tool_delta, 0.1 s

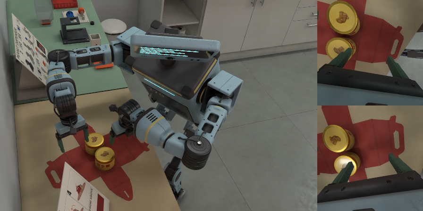R -246 1141 922, 12 98 -15, -81 1 -58, 100. L -47 1140 977, -11 98 18, 82 -1 57, 100. Base. Camera 1249, 7 69 72, 100 -10 0

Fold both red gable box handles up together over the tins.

R506545517498492501478 L506544517499491500478 B500500500
